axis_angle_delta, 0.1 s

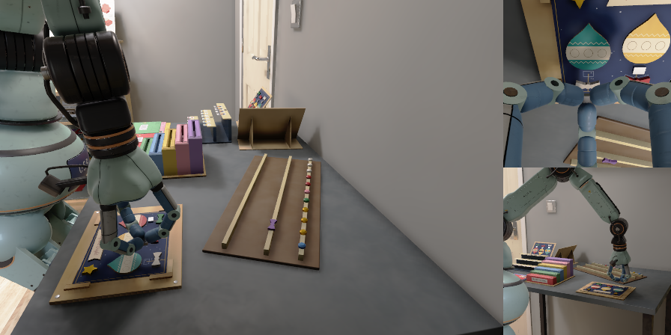R 270 -446 45, 12 1 -99, 49 87 6, 8, tips 0 -12 132, 10 6 133, -10 6 132. Base. Camera 349 -848 336, 18 90 -40, 98 -19 2

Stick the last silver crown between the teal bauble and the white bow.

position: -0.1 0.0 0.0; rotation: -0.82 0.06 0.57 0.6; gripper: 0.0; thumb: 0.0 0.5 -0.4; index: -0.8 -0.3 -0.5; middle: 0.8 -0.4 -0.5
base: 0.0 0.0 0.0
